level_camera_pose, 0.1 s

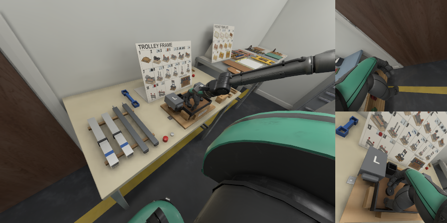R 183 374 450, 0 100 -1, -39 1 92, 31, tips 15 23 124, 24 69 125, 6 70 125, -10 40 63, -22 40 56. L -565 270 -199, 1 100 0, 92 0 -38, 31, tips 15 -24 125, 24 -70 125, 6 -70 125, -10 -40 66, -21 -39 60. Base. Head -42 34. Camera 1199, 11 69 71, 99 -16 0
R546593362500600499461501592031t500500500i500500500m500500500r500500500l500500500 L359568200501600500592500462031t500500500i500500500m500500500r500500500l500500500 B500500500 E500500

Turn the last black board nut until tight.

R546594362500600499451501587031t499500500 L359568200500600500592500462031i500499500
